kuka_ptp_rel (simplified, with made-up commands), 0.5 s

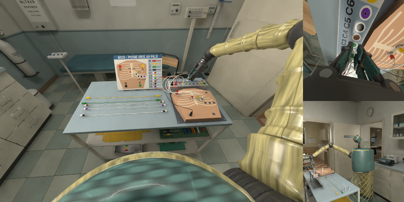R joints 129 40 16 76 -18 -60 -95, 834 -462 940, 0 38 -92, -100 7 3, 14. Torso joints 607. Base. Head -8 47. Camera 130 -12 1455, 68 -9 -73, -14 -99 0

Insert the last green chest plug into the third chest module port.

PTP_REL {A1 -0.61, A2 0.03, A3 0.07, A4 -0.06, A5 0.02, A6 0.48, A7 -0.25}
GRIP(0.0)
